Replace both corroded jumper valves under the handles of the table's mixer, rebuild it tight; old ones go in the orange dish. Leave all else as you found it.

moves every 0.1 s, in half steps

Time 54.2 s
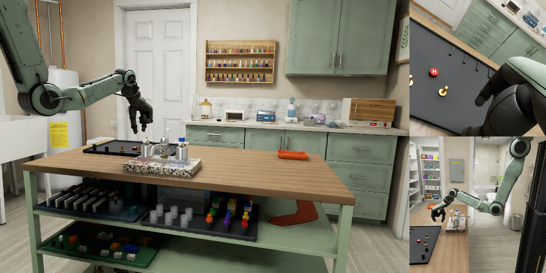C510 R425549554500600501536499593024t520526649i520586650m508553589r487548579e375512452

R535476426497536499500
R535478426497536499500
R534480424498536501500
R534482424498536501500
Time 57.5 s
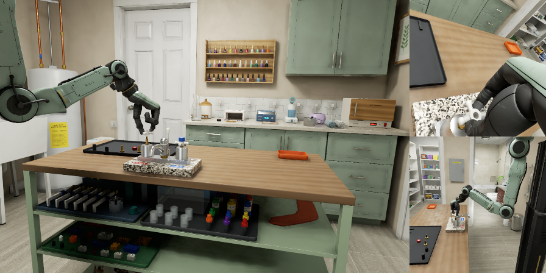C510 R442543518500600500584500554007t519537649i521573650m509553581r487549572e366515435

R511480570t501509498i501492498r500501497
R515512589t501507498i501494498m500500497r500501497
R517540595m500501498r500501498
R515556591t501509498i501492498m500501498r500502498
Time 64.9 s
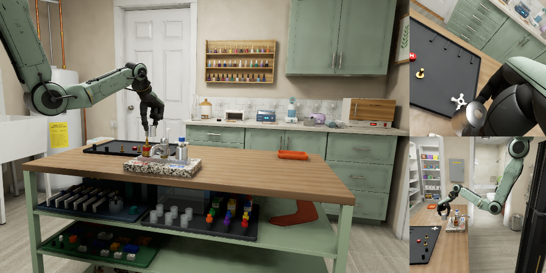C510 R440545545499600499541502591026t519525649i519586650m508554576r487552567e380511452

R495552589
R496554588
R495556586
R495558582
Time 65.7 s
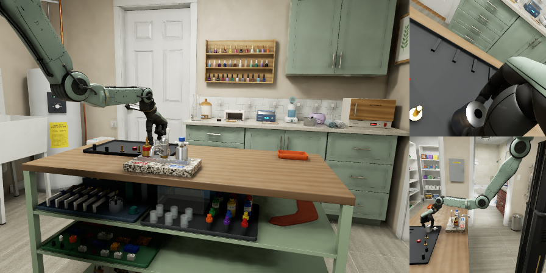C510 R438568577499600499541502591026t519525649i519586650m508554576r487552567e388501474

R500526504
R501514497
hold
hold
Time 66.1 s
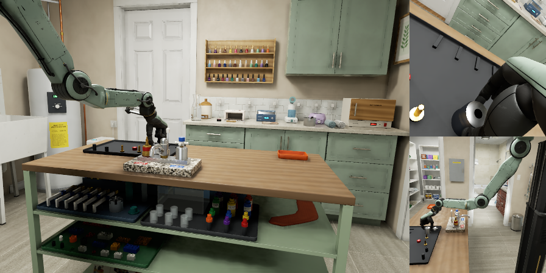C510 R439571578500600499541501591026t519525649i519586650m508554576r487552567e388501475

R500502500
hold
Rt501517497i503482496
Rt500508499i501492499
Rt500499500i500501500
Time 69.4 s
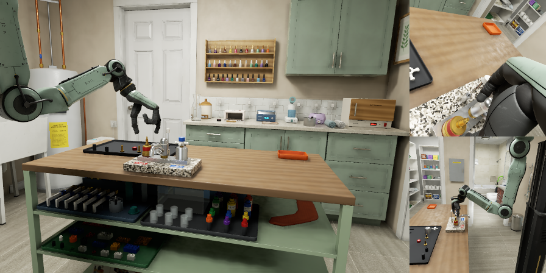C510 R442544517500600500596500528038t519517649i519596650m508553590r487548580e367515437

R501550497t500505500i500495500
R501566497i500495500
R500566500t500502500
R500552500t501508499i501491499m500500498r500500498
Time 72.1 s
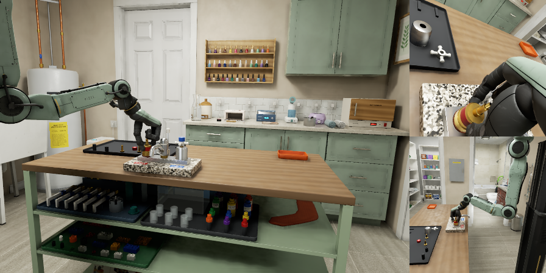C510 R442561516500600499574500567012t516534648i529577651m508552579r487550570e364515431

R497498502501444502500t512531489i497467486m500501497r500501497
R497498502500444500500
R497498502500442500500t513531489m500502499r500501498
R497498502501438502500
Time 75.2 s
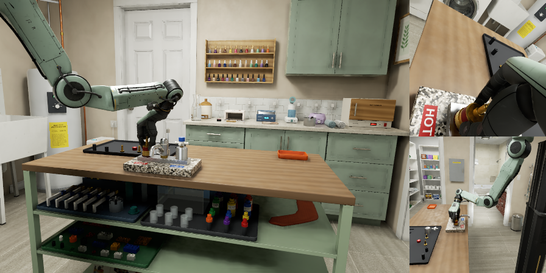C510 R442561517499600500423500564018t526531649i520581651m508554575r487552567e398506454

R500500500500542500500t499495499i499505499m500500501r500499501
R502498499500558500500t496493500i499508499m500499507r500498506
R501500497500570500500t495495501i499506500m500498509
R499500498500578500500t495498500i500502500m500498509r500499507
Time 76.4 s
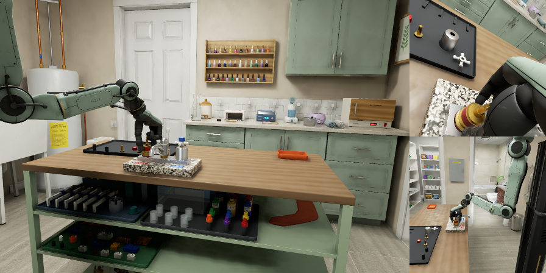C510 R442561517499600500553501585026t520525648i520588650m508552590r487548580e365515433

R500500500499556498500
R498500501500556500500
R497502499500556500500
R497502499500556500500
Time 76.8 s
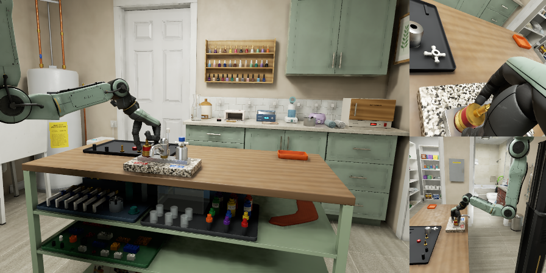C510 R442561516499600500583501555026t519525648i520588650m508552590r487548580e364515432

R498500501500552500500
R500500500499532498500
R500500500
R500500500
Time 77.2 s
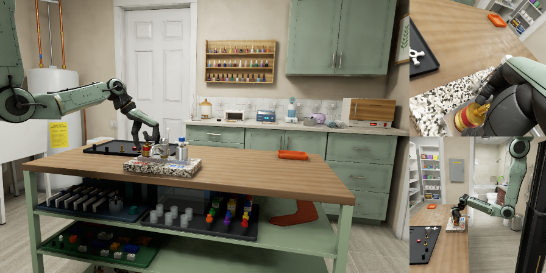C510 R442561516500600500596500528026t519525648i520588650m508552590r487548580e365515434

hold
Rt500501500i500499500
Rt500504500i500496500
hold
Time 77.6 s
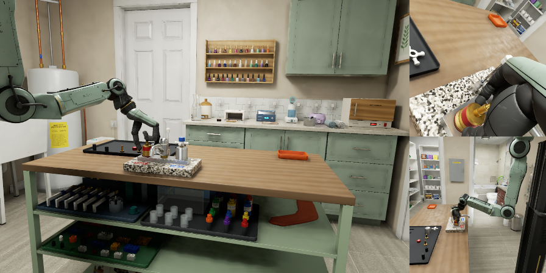C510 R442561516500600500596500528023t520527648i520586650m508552590r487548580e365515434

Rt500504500i500496500
Rt500503500i500496500
Rt500503500
Rt500503500i501496500
Rt500499500i500499500
Rt500504499i500496499m500500499r500500499
Rt501508498i501492498m500499496r500500496
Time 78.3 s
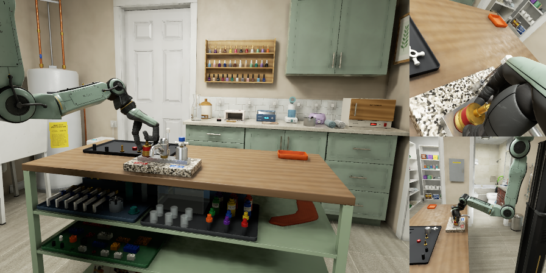C510 R442561516500600500596500528018t520530648i520582650m508552589r487548580e365515434

R500500500500496500500t501511498i502490498
R500500500500478500500i502490498m500500496r500500496
R501498502500462500500t500511498i501490498m500500496r500500497
R501498502501452502500i501489498m500500496r500500497
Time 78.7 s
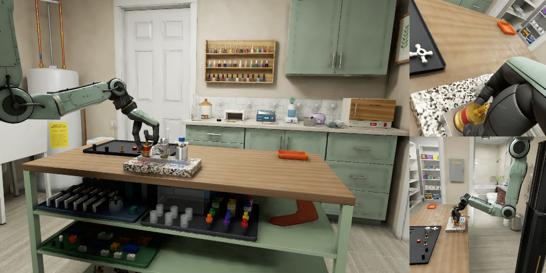C510 R442561516500600499591500542016t520531648i520581650m508552584r487548575e364515432

R501500502501446502500t501511498m500500496r500500497
R501500502502444499500t501513497i502487497m500500496r500501497
R500498500502444499500t501515496i502486496m500500496r500501497
R500500500500444500500r500501497
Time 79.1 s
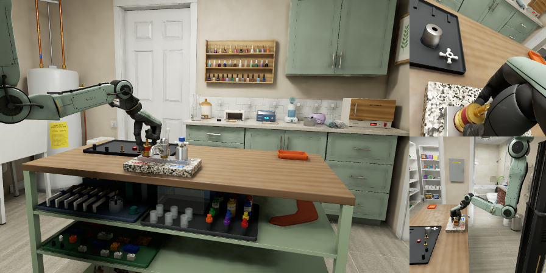C510 R442561516500600500566500576015t519532648i520581650m508552579r487549571e364515432

R501500502500444500500t502514497m500501498r500501497
R501498502500442500500
R498498501500438500500
R499500503500436500500m500502499r499502499
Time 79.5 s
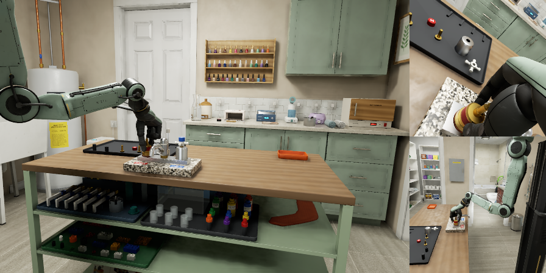C510 R442561517500600500527500596016t520532648i520581650m508553577r487550568e370515436

R499500503501430502500
R498498501501424502500
R498500501500420500500
R498500501500414500500
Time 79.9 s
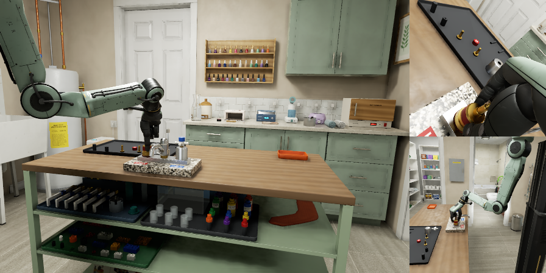C510 R442561517500600500471500596017t520531648i520580649m508554576r486552567e384512443

R498500501498410501500
R498500501498410501500
R498498501500430500500
R500498500500468500500
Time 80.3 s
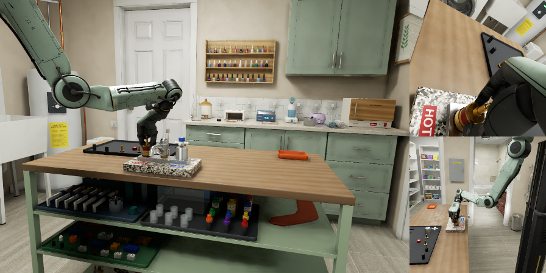C510 R442561518500600500420500560017t520532648i520580649m508554576r486552567e398505454

R499498498t501512497i502489497
R499498498498500501500t500507499i501493499m500500499
Rt500506499i501494499
Rt501508498i501492498
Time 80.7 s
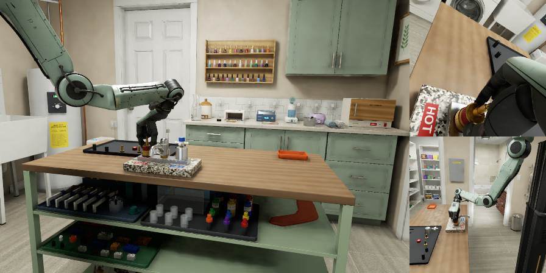C510 R442561517500600500418500558017t520531649i520581650m508554575r486552567e400504455

Rt500504499i500496499
R499500498502504499500t500501500i500499500m500500501
R499500498502508499500t500499500i500501500
R500500500500514500500
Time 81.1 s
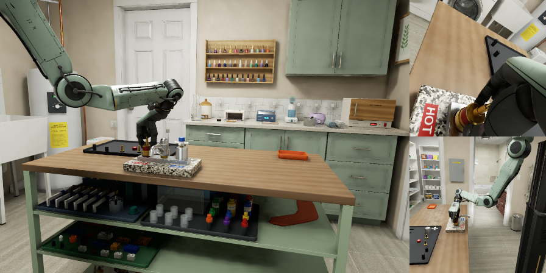C510 R442561517500600500420500560019t519530649i520582650m508554576r486552567e399505455

R500500500498528501500t501499500i500501500
R500500500500546500500i500501500
R499500498500564500500t501496500i500504500
R499500498500576500500t500496500i500503500m500499502r500499502
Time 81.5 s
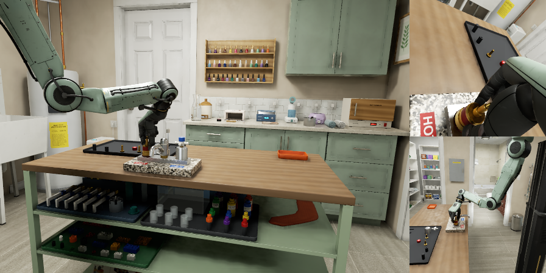C510 R442561517500600499444500583021t520529649i520584650m508554576r486552567e392509449

R499500498502580499500m500499506r501497507
R501500497502582499500i499501500m500500507r501497508
R499500498500578500500m500500507r501498508
R500500500499572498500i500501500m499500507r500499506
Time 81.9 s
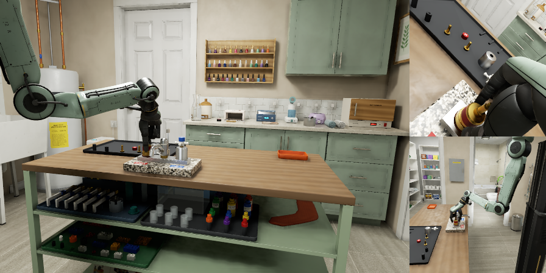C510 R442561517499600499501501600025t520526649i519586650m508554583r487549575e377514439

R500500500501568497500t499499500m500498505
R499500498501564497500m500499504
R499500498499560498500m500500502
R498500501499556498500
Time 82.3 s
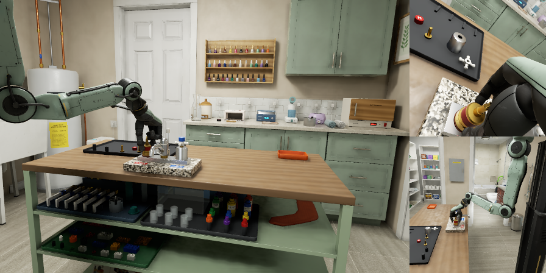C510 R442561516499600500544501590025t519525649i520587650m508552589r487548579e367515434

R498500501502556499500
R500500500500556500500
R500500500499556498500r500500501
R497500499499556498500
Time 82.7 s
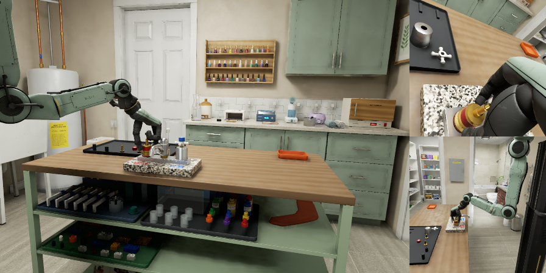C510 R442561516500600500580500560026t519525649i520587650m508552589r487548579e364515432

R497502499500556500500
R498500501500552500500
R501500502500532500500
R501500502
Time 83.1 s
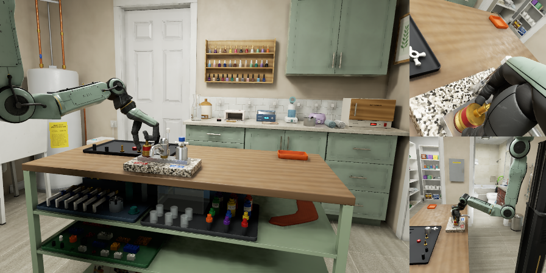C510 R442561517500600500596500528026t519525649i520587650m508552589r487548580e365515434

hold
hold
Rt500502500i500498500
Rt500505500i500495500
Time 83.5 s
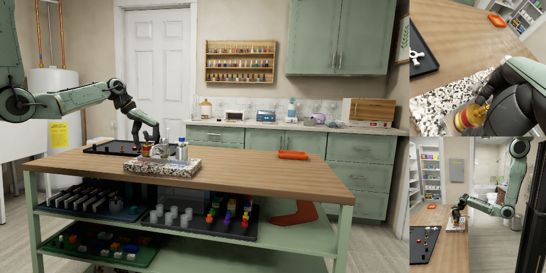C510 R442561516500600500596500528025t519525649i520587650m508552589r487548580e365515434

hold
Rt500504500i500495500
Rt500504500i500495500
Rt500504500i500495500
Rt500503499i500497499r500500499
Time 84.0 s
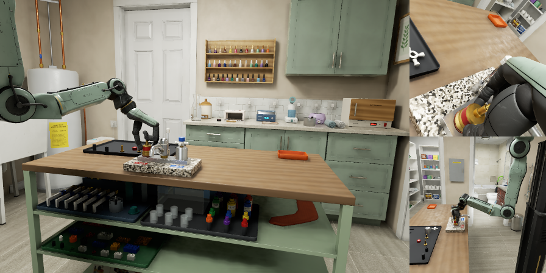C510 R442560517500600500596500528017t519530649i520581650m508552589r487548580e365515434

Rt501508498i502491498m500500497r500501497
Rt501514496i502486496m500500496r500500496
Ri502485496r500500496
R500500500500496500500t501515496i502485496m500500496r500500497
R500500500500478500500m500500496r500500497
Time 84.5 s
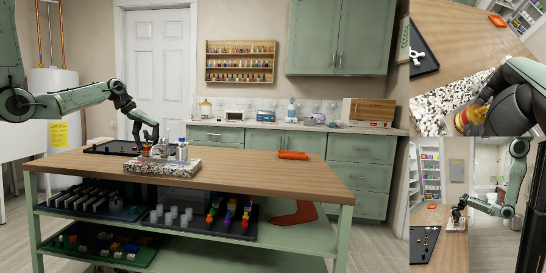C510 R442561517500600500596500529016t519532648i520580650m508553585r487548575e365515434

R500498500500460500500m500500496r500500497
R500498500500452500500t501514497m500500496r500501497
R500498500500448500500m500500496r500501497
R500498500500446500500
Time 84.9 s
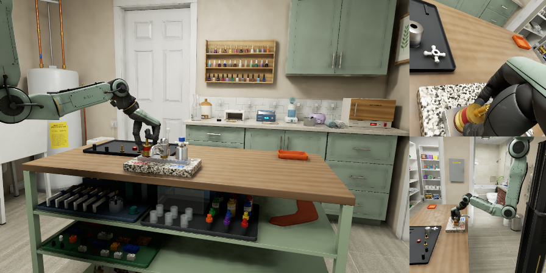C510 R442561517500600499580500560015t521532648i520580650m508553579r487549571e364515432

R500498500500444500500t500514497m500501497r500501497
R500498500500444500500
R500498500501444502500
R500498500501440502500m500501499r500502499
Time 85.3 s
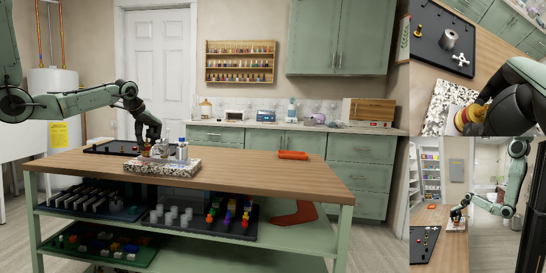C510 R442561517500600499553501585016t521532648i520580650m508554577r487550569e366515433

R500498500500438500500
R501498502500436500500
R500500500500430500500
R500500500500424500500t499512497i502486497
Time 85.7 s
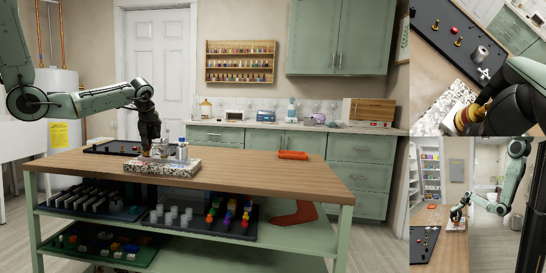C510 R442561517500600500501500600016t521532648i520580650m508554576r487552568e376514439

R501500502500420500500t499514496i502485496
R501500502500414500500
R500500500498410501500
R498500501498410501500
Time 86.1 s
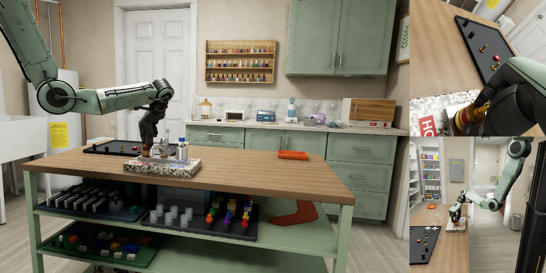C510 R442561517501600500440500580016t521532648i520581650m508554576r487552568e392509449

R499498503498430501500
R500498500498466501500
hold
Rt498511498i502487497
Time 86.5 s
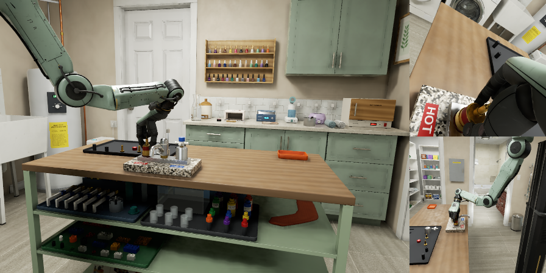C510 R442561517500600500418499557016t520532648i520580650m508554576r487552568e399505455

Rt498510498i502488497r500500499
Rt499505499i501494499
R500500500500502500500t501500500i500499500r500500501
R500500500500508500500i500501500r500500501
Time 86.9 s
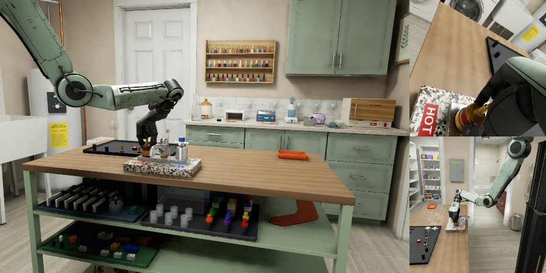C510 R442560517500600500419500559018t520531649i520581650m508554576r487552568e399505455

R500500500500514500500t500500499
R500500500500528500500t500500499i500501500
R502500499500548500500t501499500
R501500497500564500500t500496500i499504499m500500501
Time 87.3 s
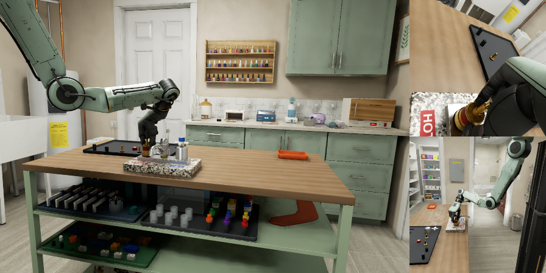C510 R442561517500600500438500579020t520529648i520583650m508554576r487552568e395507451

R498500497500576500500t500495501i499504500m500499506r500498505
R496500498500582500500m500500507r500497508
R499500498500582500500m500500507r500497508
R500500500502576499500m500500505r500499506
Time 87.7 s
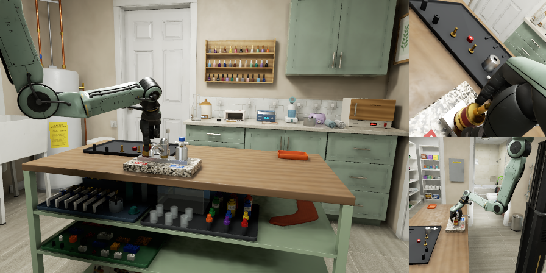C510 R442560517499600499494500600027t520525649i519587650m508554584r487549576e380513441

R500500500501572497500r500499504
R497500499499568498500m500500503
R497500499500564500500
R499502498501560497500m500500502
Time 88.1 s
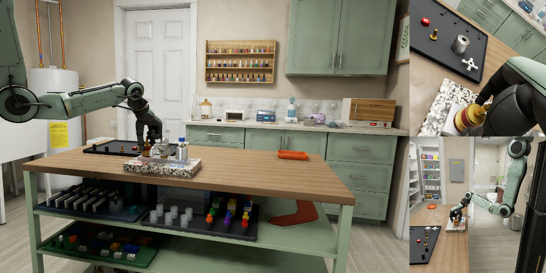C510 R442560517499600500543501590027t520525649i519587650m508554587r487548579e369515435

R499502498499558498500m500500502
R498500501500556500500
R498500501500554500500m499499502
R500500500499554498500
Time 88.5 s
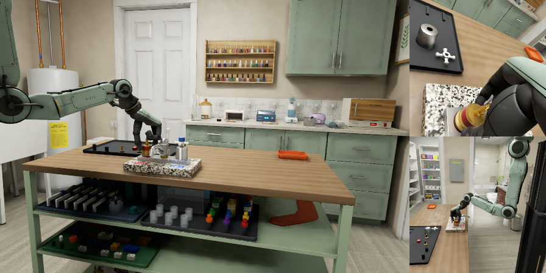C510 R442560517499600500577501564026t520525649i519587650m508553589r487548579e364515432

R499500498499556498500
R497500499500558500500
R498500501500552500500
R501500502500530500500
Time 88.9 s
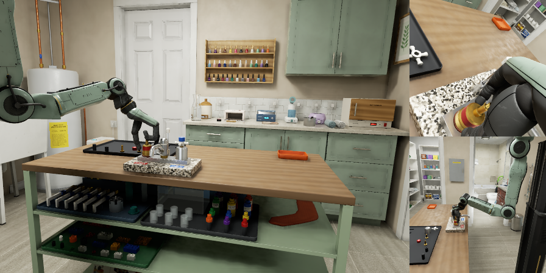C510 R442560516500600500595500532026t520525649i519587650m508552590r487548579e364515433

R501500502500510500500
hold
hold
Rt499503500i500497500
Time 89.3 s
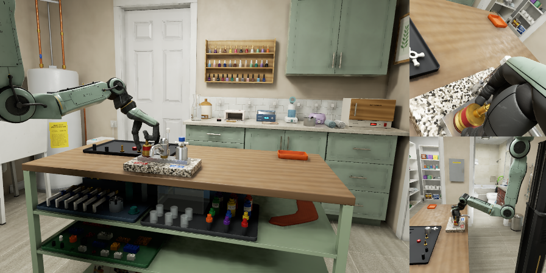C510 R442560516500600500596500528026t520525649i519587650m508552590r487548579e365515434

Rt500506500i501494500
Ri501494500
Rt500505500i501493500
Rt499505500i500494500
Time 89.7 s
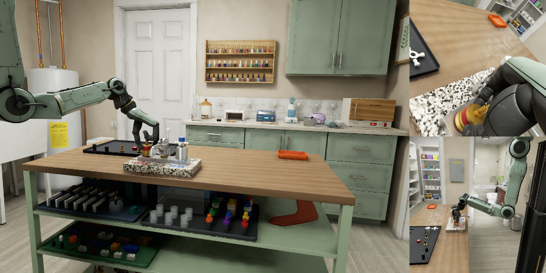C510 R442560517500600500596500528017t520530649i521581651m507552590r487548579e365515434

Rt500501499i500498499
Rt500506498i500493498m500500499r500500499
Rt501512497i502487497m501500496r500500497
R499500498500496500500t501516496i502484496r500500496
R499500498500480500500m500500496
